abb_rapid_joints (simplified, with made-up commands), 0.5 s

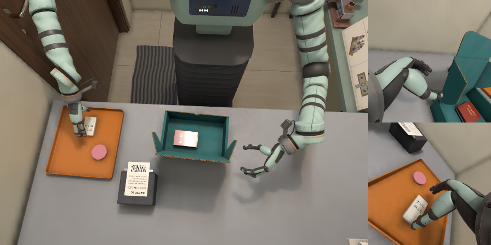R joints 9 94 -34 108 67 -34 49, 409 -466 916, -1 0 -100, 100 0 -1, 81, tips 13 -10 103, 18 89 104, 3 90 105. L joints 31 30 -12 94 92 -69 58, 534 107 1015, -13 -87 -47, -99 9 10, 54, tips 13 -6 104, 18 -72 105, 4 -73 105. Torso joints 311. Base. Camera 695 -65 1779, -33 -3 -94, -6 100 -1
T_ROB_R: MoveAbsJ [9.3,93.7,-34.5,108.2,66.7,-34.1,49.0], v10, fine, tool0;
T_ROB_R: g_MoveTo 80.6;
T_ROB_R: Set_thumb [13.3,-10.0,103.4];
T_ROB_R: Set_index [17.9,89.2,104.2];
T_ROB_R: Set_middle [3.3,89.6,105.5];
T_ROB_L: MoveAbsJ [30.8,29.6,-11.8,94.0,91.7,-68.7,58.5], v10, fine, tool0;
T_ROB_L: g_MoveTo 54.1;
T_ROB_L: Set_thumb [12.7,-5.8,104.1];
T_ROB_L: Set_index [18.2,-72.4,105.0];
T_ROB_L: Set_middle [3.9,-72.6,104.9];
Set_torso [310.6];
Set_base [0.0,0.0,0.0];

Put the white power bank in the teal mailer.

T_ROB_R: MoveAbsJ [8.5,90.3,-34.9,105.5,63.2,-32.5,48.8], v50, fine, tool0;
T_ROB_R: Set_thumb [13.3,-9.8,103.6];
T_ROB_R: Set_index [17.9,89.3,104.4];
T_ROB_R: Set_middle [3.4,89.1,105.2];
T_ROB_L: MoveAbsJ [30.8,29.6,-11.8,94.0,91.6,-68.7,58.5], v10, fine, tool0;
T_ROB_L: g_MoveTo 54.3;
T_ROB_L: Set_thumb [12.7,-5.4,104.2];
T_ROB_L: Set_index [18.2,-72.6,105.0];
T_ROB_L: Set_middle [3.4,-73.2,105.0];
